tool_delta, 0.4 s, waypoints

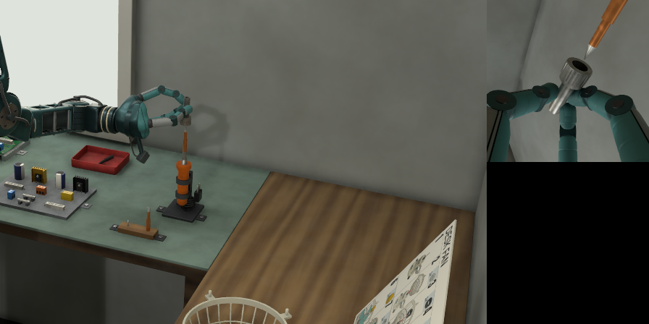R -86 693 1728, 90 -16 40, -42 -9 90, 9, tips 0 -20 152, 7 4 151, -9 5 149. Camera 976, 3 43 90, 100 -8 0

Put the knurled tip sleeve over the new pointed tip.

R545496492500498500491t500521489i492485491m498491499
